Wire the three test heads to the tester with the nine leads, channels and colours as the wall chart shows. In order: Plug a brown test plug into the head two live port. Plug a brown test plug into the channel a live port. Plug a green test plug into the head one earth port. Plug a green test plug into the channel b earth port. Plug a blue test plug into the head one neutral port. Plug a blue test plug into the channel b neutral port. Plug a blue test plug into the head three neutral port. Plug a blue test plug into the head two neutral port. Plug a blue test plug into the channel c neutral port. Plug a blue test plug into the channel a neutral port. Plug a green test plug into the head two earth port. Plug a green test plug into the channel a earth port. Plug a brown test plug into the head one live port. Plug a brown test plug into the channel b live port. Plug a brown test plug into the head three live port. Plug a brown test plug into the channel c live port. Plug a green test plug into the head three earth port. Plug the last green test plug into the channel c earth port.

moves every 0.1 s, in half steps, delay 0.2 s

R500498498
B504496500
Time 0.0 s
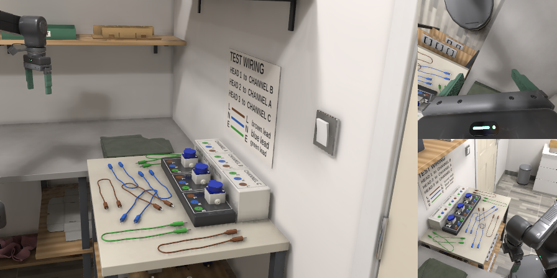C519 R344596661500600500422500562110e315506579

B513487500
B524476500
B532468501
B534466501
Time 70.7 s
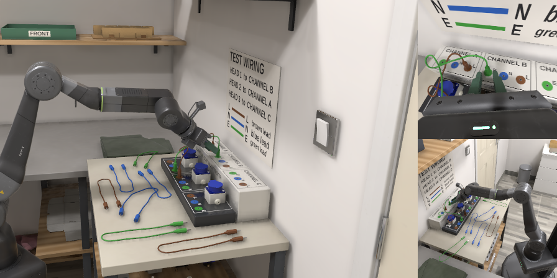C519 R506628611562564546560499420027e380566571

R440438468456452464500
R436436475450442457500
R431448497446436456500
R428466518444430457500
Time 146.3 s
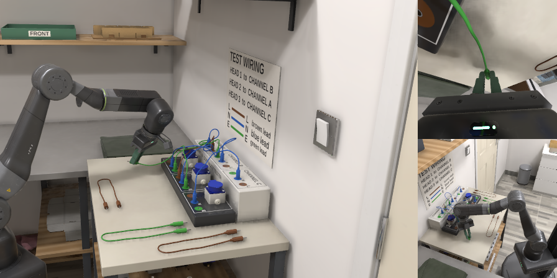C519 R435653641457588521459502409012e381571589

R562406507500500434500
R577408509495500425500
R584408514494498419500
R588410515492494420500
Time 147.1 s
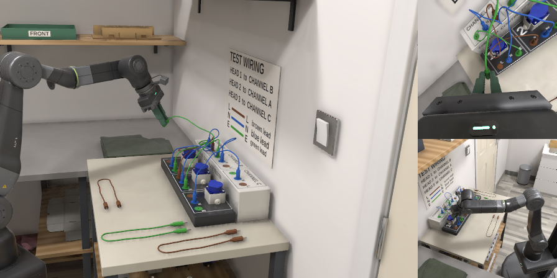C519 R466614644552584515481528406012e361562582

R606476519477482442500
R593532516473480459500
R571576511471480474500
R551584508476484486500
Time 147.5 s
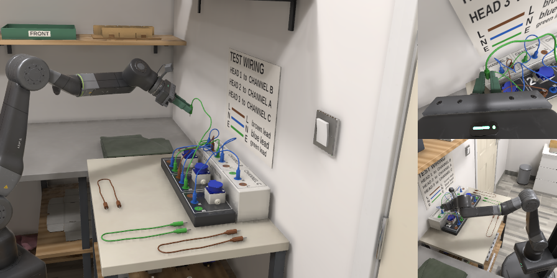C519 R488605648583555513504516401012e365564585

R538568505484490494500
R523542500491496498500
R510524499
R502508500
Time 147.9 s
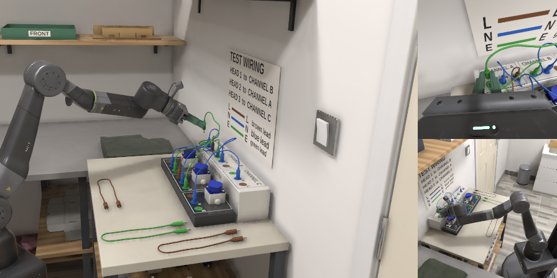C519 R499621650586549513515500401011e376569591

hold
hold
hold
R504512509500500502500
R508526516501500504500
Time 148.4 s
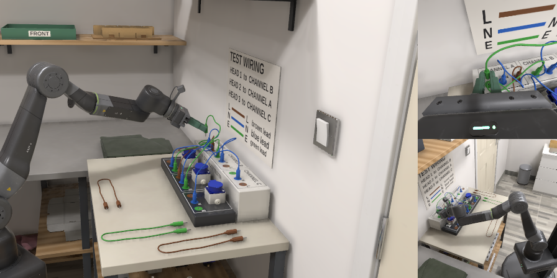C519 R500623650586549513515499401011e377570592

R505530513
R499522502
R491512488
R486504479
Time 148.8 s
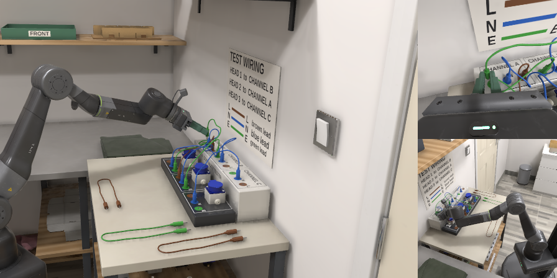C519 R501627652585551513515500401011e380573594

R483498475
R483496475
R485498475
R486496477
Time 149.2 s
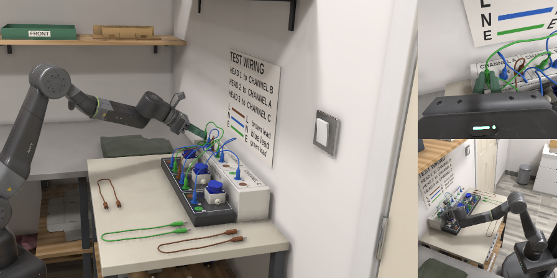C519 R499629649585551513515500401011e378571592

R493488487
R500480502
R511472520
R518470530500500498500
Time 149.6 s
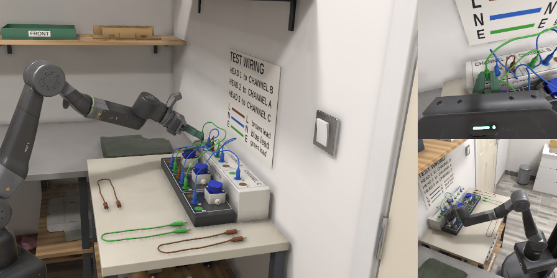C519 R497628644585551513515500401011e376569589

R512480522
R502492508
hold
hold
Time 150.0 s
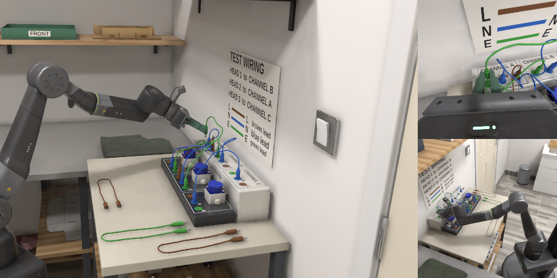C519 R500623649585551513515500401011e378571592

hold
hold
hold
R510512498
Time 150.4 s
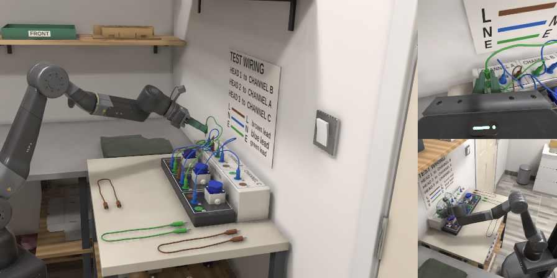C519 R500623649585550513515500401011e378571592

R517526496
R514530497500500502500
R499522496
R486512493
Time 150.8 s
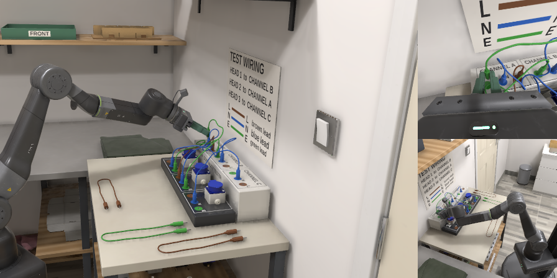C519 R502627649585551513515500401011e380572593

R477502491
R470502489
R468500489
R471500491
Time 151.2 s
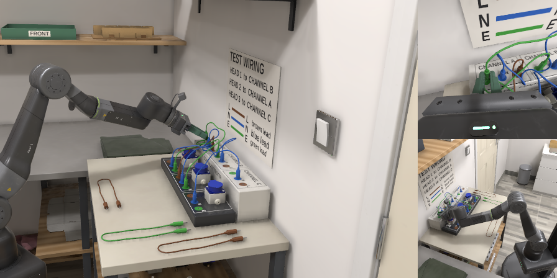C519 R500629648585551513515500401012e379571592

R473496492
R484488496
R500478502
R524470513500500498500
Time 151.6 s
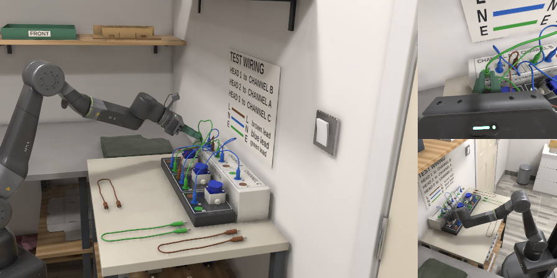C519 R494629646585551513515500401012e375569589

R538468519
R528480513500500498500
hold
hold
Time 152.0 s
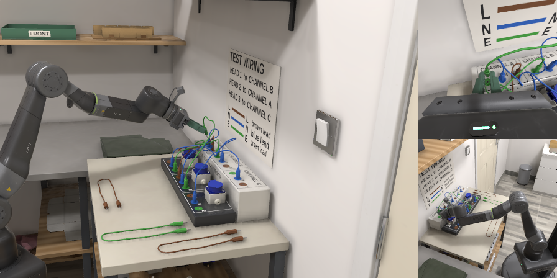C519 R500624649585551513515500401012e377570591

hold
hold
hold
hold
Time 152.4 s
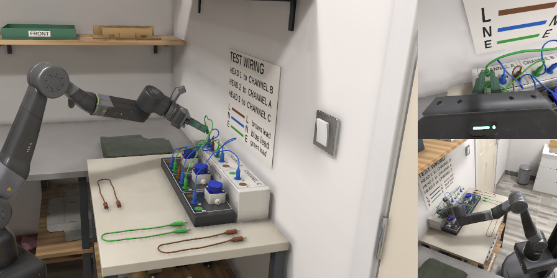C519 R500623649586550513515499401012e378571592

hold
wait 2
R504496499496502516500
R508498498492502533500
R507502502491500539500
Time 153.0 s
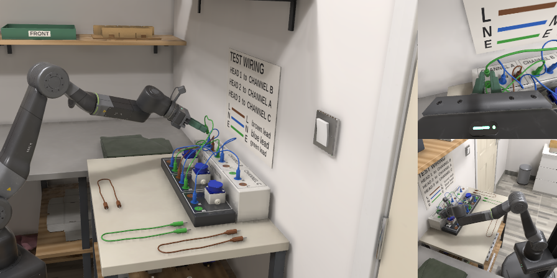C519 R500623649586550513515499401012e378571592

R505500503493500537500
R500500502496500524500
hold
hold
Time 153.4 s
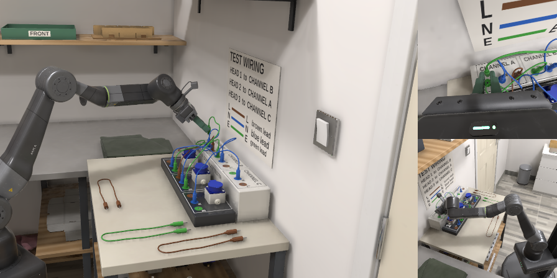C519 R502624650570571509515498401012e383575597

R498496499500500500500
hold
hold
hold
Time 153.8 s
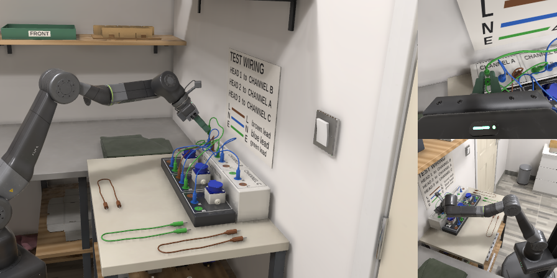C519 R502624650567574509515498401012e384576597

hold
hold
hold
R487510497500500502500
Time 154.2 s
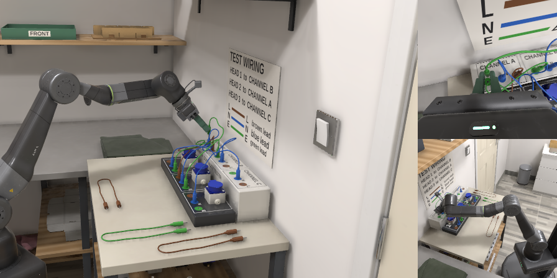C519 R502624650567574509515498401012e384576597

R477522498
R481520499
R492516500
R498520499
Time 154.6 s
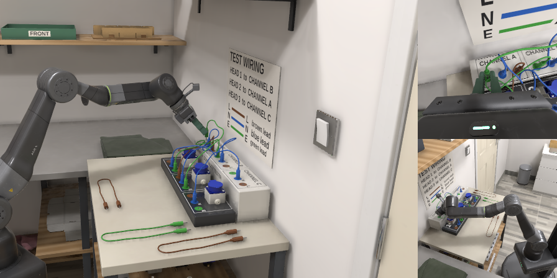C519 R499627650566574509515498401012e383575597

R498522499
R498514499
R500510498500500502500
R500504498
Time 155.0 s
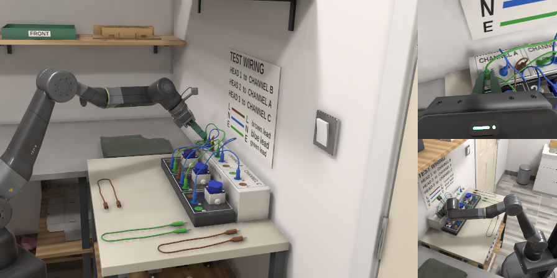C519 R499630650567574509515498401012e383575597

hold
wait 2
R500500498498500500512
hold
hold
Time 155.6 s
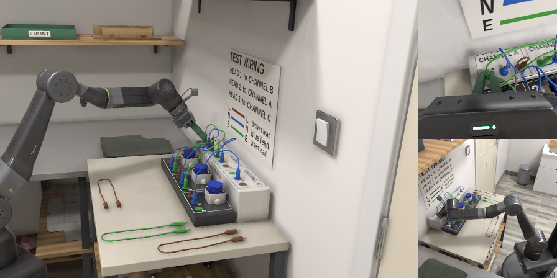C519 R499631650566574509515498401012e383575597

hold
hold
hold
R500498500
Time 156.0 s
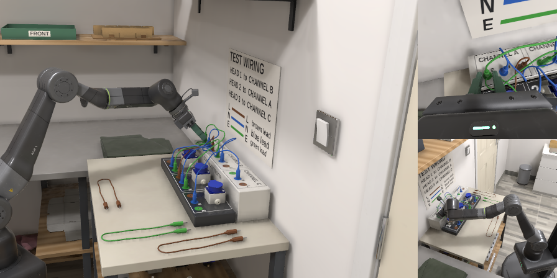C519 R499631650566574509515498401024e383575597

R509502502
R517508504
R515512500
R502512500
R489506499
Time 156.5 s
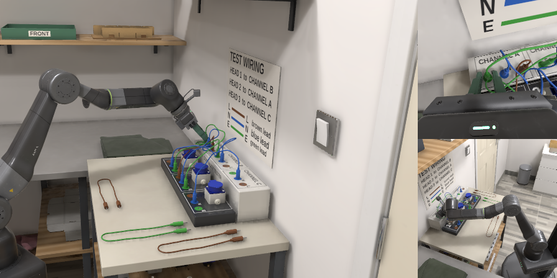C519 R501632650566574509515498401024e385577598

R483500496
R481498497
R481496497
R487486497
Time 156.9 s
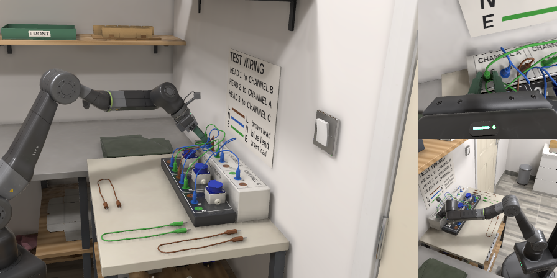C519 R501634650566574509515498401024e384576598

R496474499
R502480500
R504494501
R504500499
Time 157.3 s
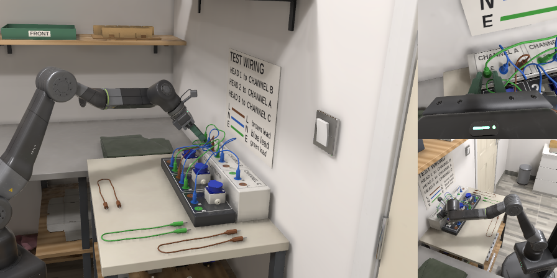C519 R498631649566574509515498401024e382575597

hold
hold
R498498499502500500476
R498498500
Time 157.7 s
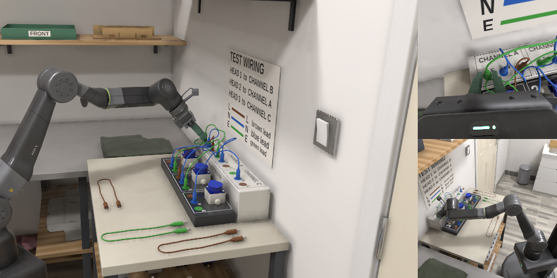C519 R499631650566575509515498401024e383575597

R498498499500500500500
hold
hold
hold
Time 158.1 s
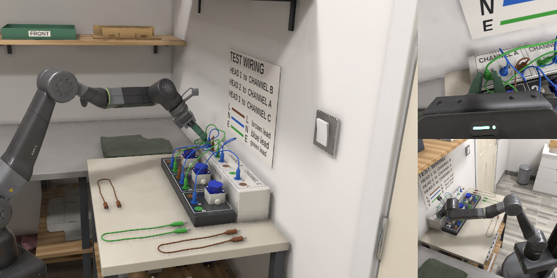C519 R499631650566574509515498401013e383575597

hold
hold
R498510500500500502500
R498522500
R498524500499500504500
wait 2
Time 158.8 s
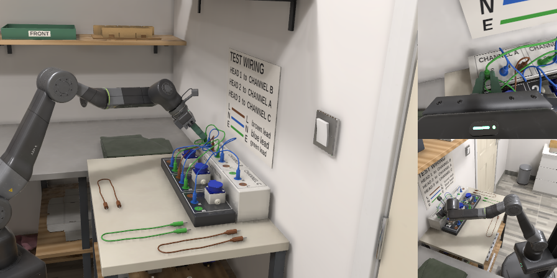C519 R499631650567574510515499401012e383575597

hold
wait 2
R498506499
R498500499499500502512
hold
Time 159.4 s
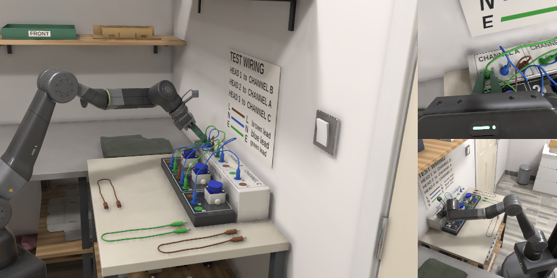C519 R499632650566575509515499401012e383575597

hold
hold
hold
hold
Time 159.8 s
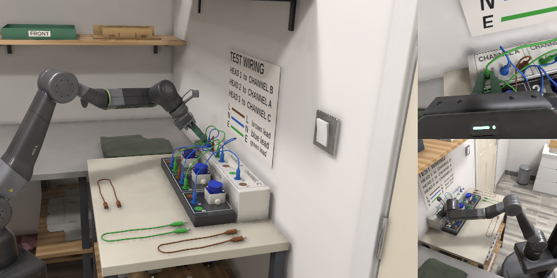C519 R499632650565575509516498401012e383576597

R496494499
R485484498
R470470495
R452454491506506500503
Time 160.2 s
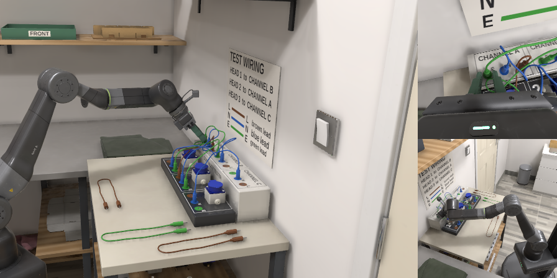C519 R499632650565576509515498401024e383575597

R439444489513514501500
R431440487525528502500
R430440485538542505500
R430440475551558506500
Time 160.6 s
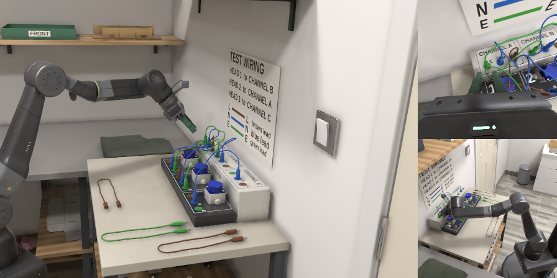C519 R488622648565575509508505400024e375570592

R429446464558570508500
R437468446560580509500
R447494431559586512500
R454510425556590510500
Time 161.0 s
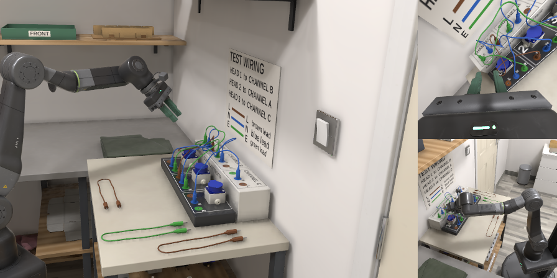C519 R473610641566575508463542417027e362563583

R458516426554594509500
R459520428553596505500
R461522429552596501500
R462522431550598495500
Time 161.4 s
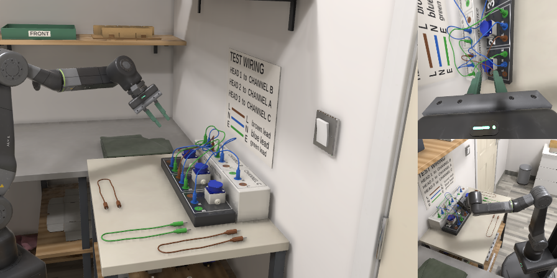C519 R463613626562578496423561482027e354559574

R462524431548598492500
R460524432547598488500
R462524431544600485500
R462526431541600481500
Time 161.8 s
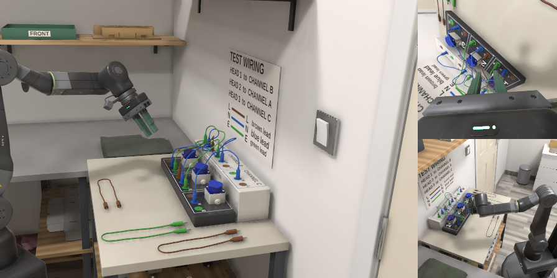C519 R455618611557580482441556558027e349558569

R460526432537598476500
R459526428534598473500
R458530426531598469500
R458534424527596466500
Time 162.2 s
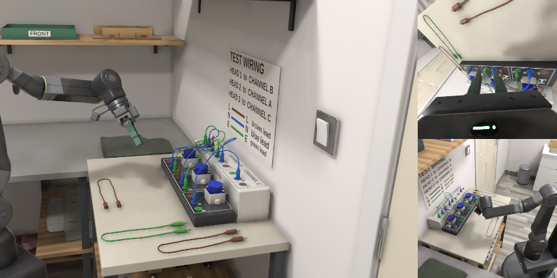C519 R446624596550579465508536593027e345557565

R456538423520594466500
R459546428511586468500
R465556437503574472500
R478560456497556480500
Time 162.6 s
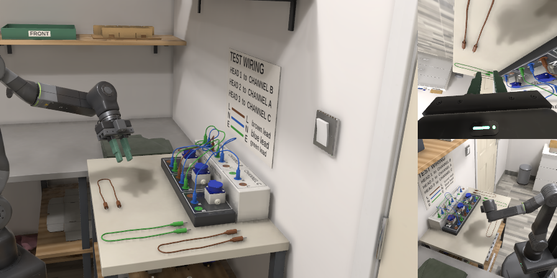C519 R437632579538576447574509566027e343557563

R491554473493540489500
R501538481495522495500
R503520481498506499500
R502508485
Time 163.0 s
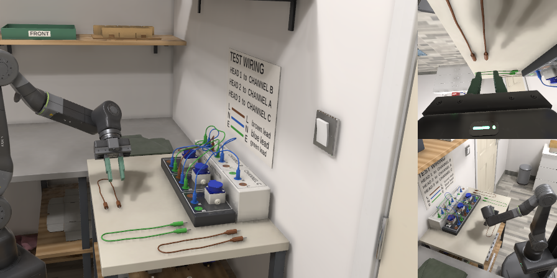C519 R433644570524570433594500533027e350558568

R502504491
R501502496
hold
hold
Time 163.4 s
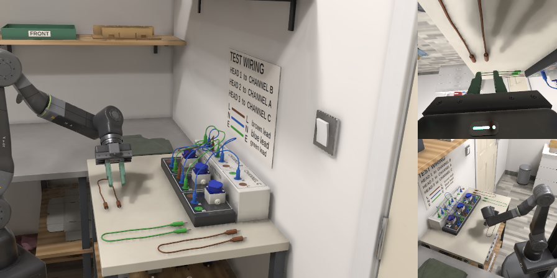C519 R434646567524570433594500533027e352558569

R502520491502500501500
R504540484505500503500
R504548484505500503500
R503544489504500501500
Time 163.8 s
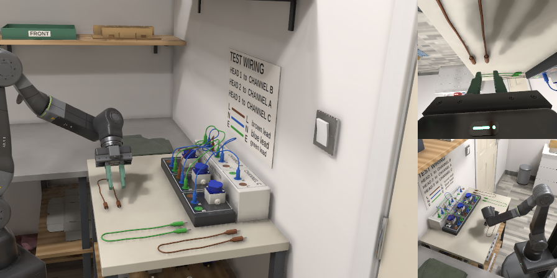C519 R435649566523571433594500533027e353558569

R502536493
R500526498502500500473
hold
R500502500
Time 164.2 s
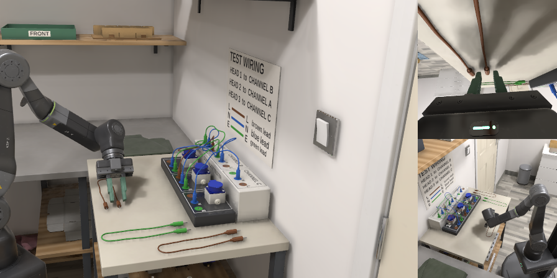C519 R435658564522573435595500533027e357559571

hold
hold
hold
hold
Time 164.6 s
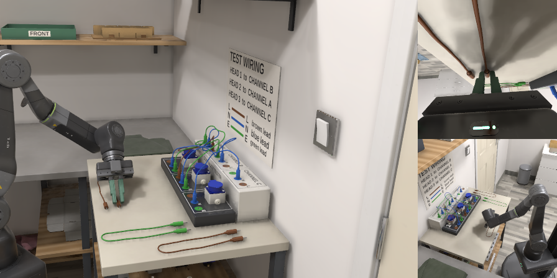C519 R436659564522573435595500533012e358559572

hold
R497480503
R495460505502500500500
R497444513514502488500
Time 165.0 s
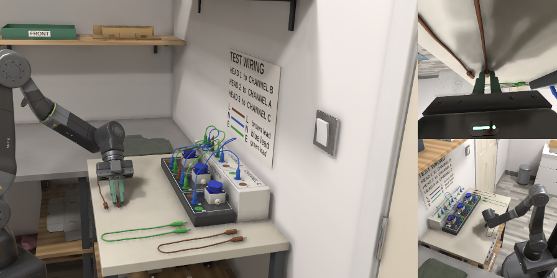C519 R435659564522573435595500533011e358559572

R504438524528506479500
R515432544542510471500
R525432566554512468500
R534438584564514467500
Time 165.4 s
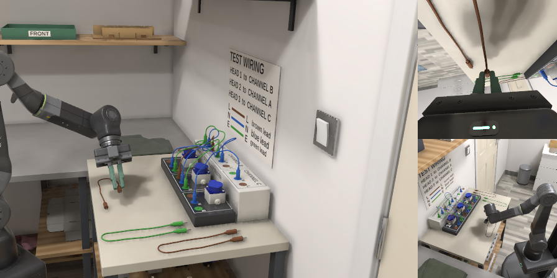C519 R436646568529579446595485529011e349557566

R541446597569516470500
R545450602572520475500
R545452602576522481500
R543456603575524487500
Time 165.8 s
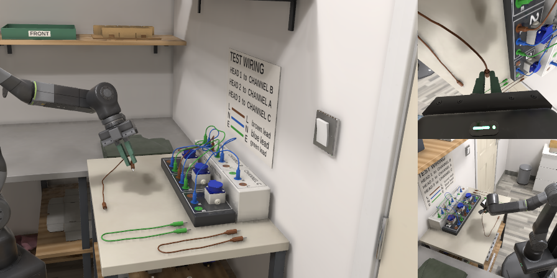C519 R444633587544588482589455502011e340556559

R543460605574524490500
R542466601569522495500
R540474593560518499500
R534486578548514502500
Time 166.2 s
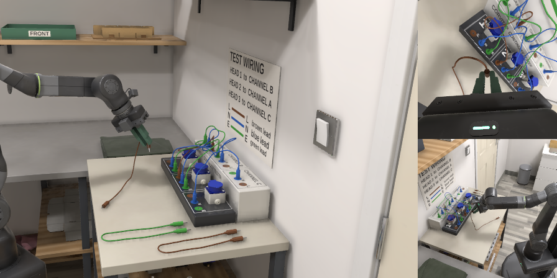C519 R454624610553582521582457461011e341556559

R527496567538512503500
R523508556528510505500
R519520551525508508500
R517534541521508509500
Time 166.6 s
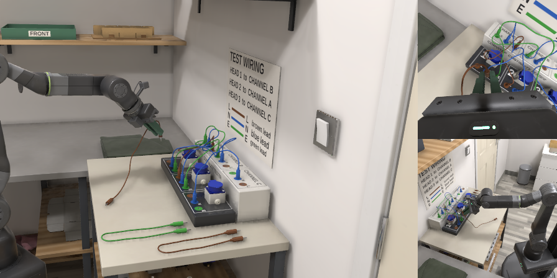C519 R461621626555573541577475441011e346557563

R515542533517510510500
R514546531514510513500
R516546529511508512500
R520542528511506510500
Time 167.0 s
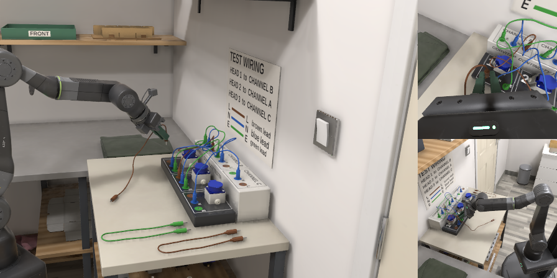C519 R465629635553571547574490433011e353558569

R519538524508506508500
R512528515
R504518507
hold
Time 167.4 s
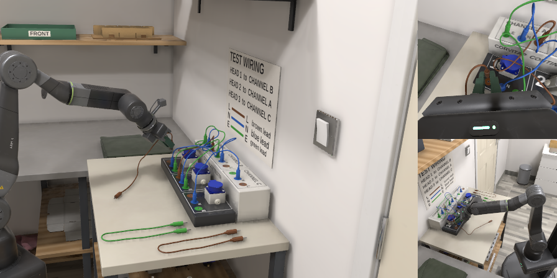C519 R469638641550571550571500429011e361561574

hold
hold
hold
hold
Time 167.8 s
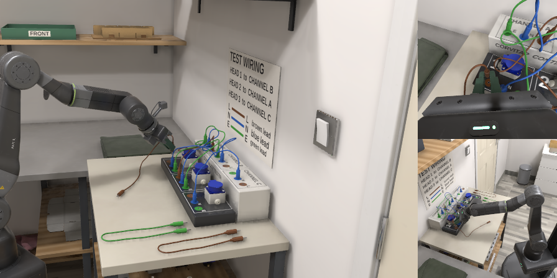C519 R469639641550571550571500429011e363561576

hold
hold
hold
hold
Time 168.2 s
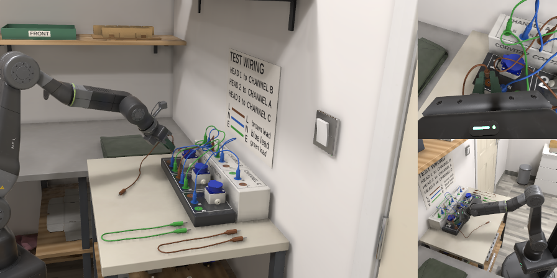C519 R469639641550571550571500429011e363561576

hold
R489516490501500496500
R483530484500500492500
R489528488
R495520497500500498500
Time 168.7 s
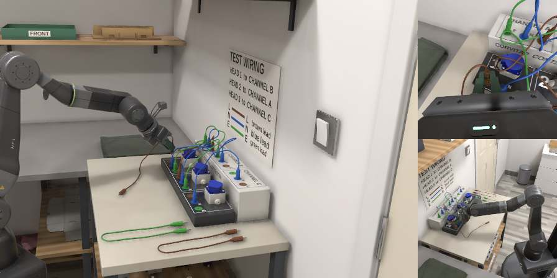C519 R469641640550571550571499429011e362561575

R498518499
R498516499
R498512499
hold
